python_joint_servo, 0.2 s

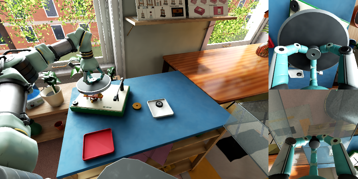R joints 126 60 -94 107 -119 142 86, 399 -332 302, 0 0 -100, 0 100 0, 15, tips 0 -13 144, 14 10 144, -13 10 145. L joints 100 59 -93 73 -128 120 38, 530 482 144, 0 0 -100, 41 91 0, 32, tips 0 25 132, 21 -12 132, -20 -11 132. Torso joints 250. Base. Head 24 38. Camera 106 36 533, 72 32 -62, 41 -91 0
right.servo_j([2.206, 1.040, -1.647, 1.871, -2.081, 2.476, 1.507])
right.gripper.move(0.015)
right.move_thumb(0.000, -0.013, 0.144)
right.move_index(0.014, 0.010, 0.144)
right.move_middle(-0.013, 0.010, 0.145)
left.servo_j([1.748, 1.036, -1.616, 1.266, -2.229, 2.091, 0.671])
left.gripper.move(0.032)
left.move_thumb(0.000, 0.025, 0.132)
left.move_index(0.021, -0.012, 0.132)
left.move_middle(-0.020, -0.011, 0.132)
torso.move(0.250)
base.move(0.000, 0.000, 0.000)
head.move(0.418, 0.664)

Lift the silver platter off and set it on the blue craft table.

right.servo_j([2.211, 1.039, -1.648, 1.869, -2.081, 2.480, 1.503])
right.gripper.move(0.041)
right.move_thumb(0.003, 0.015, 0.124)
right.move_index(-0.032, -0.014, 0.081)
right.move_middle(0.033, -0.012, 0.093)
left.servo_j([1.947, 0.981, -1.703, 1.184, -2.270, 2.278, 0.529])
left.gripper.move(0.017)
left.move_thumb(0.000, 0.008, 0.122)
left.move_index(-0.001, 0.002, 0.114)
left.move_middle(0.002, 0.002, 0.115)
